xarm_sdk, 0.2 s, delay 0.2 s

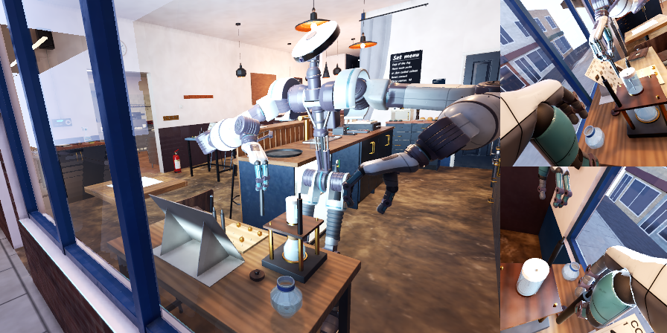R 561 43 1043, 3 3 -100, 64 76 5, 5, tips 22 46 153, 34 73 155, 9 69 154. L 562 431 1050, 12 -23 -97, -47 84 -26, 68, tips 21 -14 153, 34 -102 155, 9 -102 154. Base. Camera 1310 658 1338, -73 -65 -22, -65 76 -6
right.set_servo_cartesian([561.0, 43.4, 1043.2, 177.3, 0.2, 139.8])
right.set_gripper_position(36)
right.move_thumb(21.7, 45.8, 152.6)
right.move_index(34.1, 73.4, 154.6)
right.move_middle(8.6, 69.0, 153.7)
left.set_servo_cartesian([562.0, 431.1, 1049.9, -164.8, -0.3, -150.7])
left.set_gripper_position(484)
left.move_thumb(21.3, -14.0, 153.2)
left.move_index(33.6, -102.0, 154.6)
left.move_middle(8.7, -102.2, 154.5)
base.move(0.0, 0.0, 0.0)

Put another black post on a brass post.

right.set_servo_cartesian([565.3, 79.7, 1052.5, 177.2, 0.3, 139.9])
right.set_gripper_position(0)
right.move_thumb(23.4, 60.6, 147.4)
right.move_index(32.0, 63.7, 151.4)
right.move_middle(8.1, 63.5, 150.5)
left.set_servo_cartesian([562.3, 431.2, 1051.1, -164.7, -0.2, -150.7])
left.set_gripper_position(485)
left.move_thumb(21.3, -14.1, 153.3)
left.move_index(33.6, -102.2, 154.6)
base.move(-0.1, 0.0, 0.0)
